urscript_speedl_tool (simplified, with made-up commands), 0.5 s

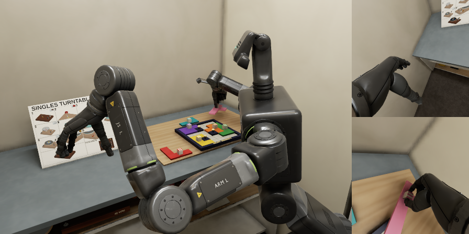R 235 580 1610, 0 100 0, 44 0 90, 8, tips 15 30 124, 16 62 125, 6 44 64, -10 41 57, -22 41 52. L -244 349 640, 0 100 0, 99 0 -17, 96, tips 15 12 123, 21 -106 124, 4 -106 125, -13 -107 122, -28 -104 102. Base. Camera 680, -1 38 93, 100 4 0

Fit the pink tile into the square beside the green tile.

right: speedl(in_tool([-0.065, -0.186, 0.002, 0.00, -0.02, -1.55]), a=5)
right: rq_move(255)
right: set_thumb([0.000, 0.002, 0.000])
right: set_index([0.000, 0.000, 0.000])
right: set_middle([0.000, 0.002, -0.003])
right: set_ring([-0.002, 0.004, -0.004])
right: set_little([-0.001, 0.002, -0.002])
left: speedl(in_tool([0.000, 0.001, 0.000, 0.00, 0.00, 0.00]), a=5)
left: rq_move(0)
left: set_thumb([0.000, 0.000, 0.000])
left: set_index([0.000, 0.000, 0.000])
left: set_middle([0.000, 0.000, 0.000])
left: set_ring([0.000, 0.000, 0.000])
left: set_little([0.000, 0.000, 0.000])
set_base([0.000, 0.000, 0.000])
